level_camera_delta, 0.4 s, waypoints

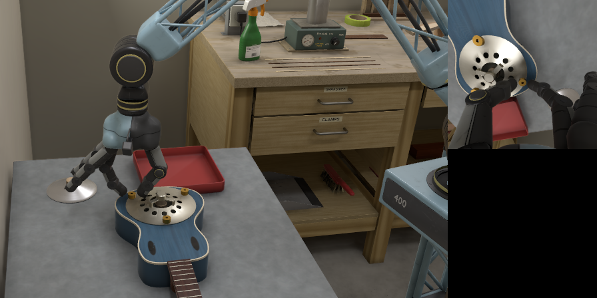R -146 692 1128, -1 100 -1, -100 0 3, 20, tips 0 -23 176, 30 120 161, 0 20 178, -30 122 159. Camera 780, 3 46 89, 100 -7 0

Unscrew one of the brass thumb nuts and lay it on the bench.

R500502501500592499499t500500500i500503497m500500500r500502498
